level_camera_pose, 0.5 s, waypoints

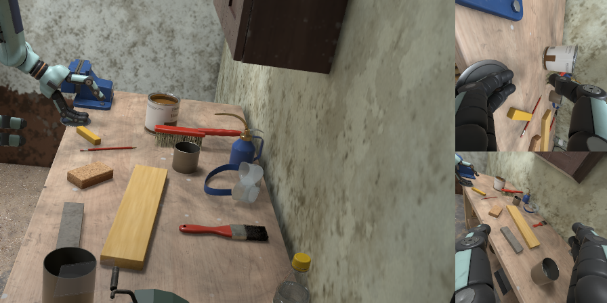R -366 488 956, 68 31 67, 73 -41 -55, 152, tips 0 -92 177, 15 90 178, -15 90 178. L -331 733 1740, 85 53 8, 53 -85 5, 67, tips 0 46 177, 15 -43 178, -15 -43 178. Camera 1672, 7 43 90, 99 -17 0
R408622489568531567573459445152t500500500i500500500m500500500 L417683685585553508553415505067t500500500i500500500m500500500

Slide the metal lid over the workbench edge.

L415681685584553508553415505046t500488499i500511500m500511500
